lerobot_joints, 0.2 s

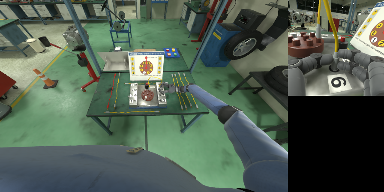R joints 55 17 -79 47 -38 55 111, 865 120 902, -12 98 -14, 99 13 6, 7, tips 0 -16 158, 15 13 159, -15 14 160. Torso joints 909. Base. Head 20 53. Camera 129 21 1716, 56 21 -80, 35 -94 0
{"j1.pos": 54.5, "j2.pos": 16.8, "j3.pos": -79.2, "j4.pos": 47.2, "j5.pos": -38.4, "j6.pos": 54.8, "j7.pos": 110.8, "grip.pos": 5, "thumb_x.pos": 0.0, "thumb_y.pos": -16.5, "thumb_z.pos": 157.6, "index_x.pos": 15.2, "index_y.pos": 12.5, "index_z.pos": 159.1, "middle_x.pos": -15.2, "middle_y.pos": 13.7, "middle_z.pos": 160.1, "t1.pos": 909.4, "forward.pos": 0.0, "left.pos": 0.0, "turn_left.pos": 0.0, "pan.pos": 20.3, "tilt.pos": 53.0}

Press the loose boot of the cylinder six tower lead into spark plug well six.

{"j1.pos": 54.6, "j2.pos": 16.8, "j3.pos": -79.2, "j4.pos": 47.2, "j5.pos": -38.5, "j6.pos": 54.8, "j7.pos": 110.8, "grip.pos": 0, "thumb_x.pos": 0.0, "thumb_y.pos": -2.0, "thumb_z.pos": 149.2, "index_x.pos": 15.2, "index_y.pos": 1.6, "index_z.pos": 152.8, "middle_x.pos": -15.2, "middle_y.pos": 1.3, "middle_z.pos": 152.8, "t1.pos": 909.7, "forward.pos": 0.0, "left.pos": 0.0, "turn_left.pos": 0.0, "pan.pos": 20.3, "tilt.pos": 53.0}
